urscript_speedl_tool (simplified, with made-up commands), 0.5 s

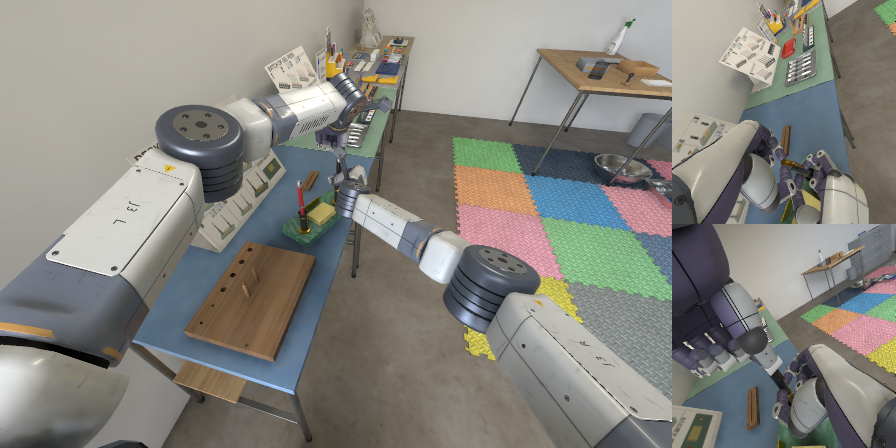R 3 453 683, -57 44 70, 78 0 63, 2, tips 18 34 106, 19 56 108, 7 45 62, -10 43 56, -22 41 51. L 3 395 679, -1 100 -2, 26 -2 -97, 1, tips 18 -33 106, 19 -56 108, 6 -43 73, -10 -40 65, -22 -39 59. Head 12 44. Camera 1350, 0 69 72, 100 0 0

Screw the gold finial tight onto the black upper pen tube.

right: speedl(in_tool([0.000, 0.000, 0.000, 0.00, 0.00, 0.00]), a=5)
right: rq_move(254)
right: set_thumb([0.000, 0.000, 0.000])
right: set_index([0.000, 0.000, 0.000])
right: set_middle([0.000, 0.000, 0.000])
right: set_ring([0.000, 0.000, 0.000])
right: set_little([0.000, 0.000, 0.000])
left: speedl(in_tool([0.003, -0.002, 0.001, 0.00, -0.01, 1.52]), a=5)
left: rq_move(255)
left: set_thumb([0.003, -0.016, -0.010])
left: set_index([0.004, 0.015, -0.012])
left: set_middle([0.000, 0.000, -0.007])
left: set_ring([0.000, 0.000, -0.008])
left: set_little([0.002, -0.002, -0.005])
set_head([0.00, 0.00])
